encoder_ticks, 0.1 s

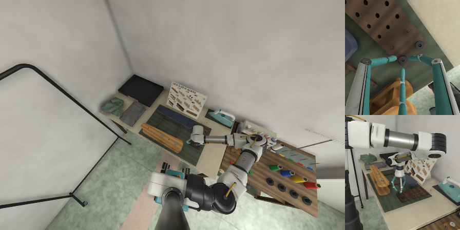R joints 83 39 -121 125 63 -65 -87, 409 -104 863, 0 0 -100, -100 -1 0, 40, tips 0 -27 199, 23 13 199, -23 14 199. Torso joints 484. Base. Camera 42 8 1992, 48 12 -87, 23 -97 0
2990,2494,672,3471,2764,1304,1055,40,0,-27,199,23,13,199,-23,14,199,484,0,0,2048

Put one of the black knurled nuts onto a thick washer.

2983,2492,670,3466,2758,1307,1056,40,0,-27,199,23,13,199,-22,14,199,484,0,0,2048
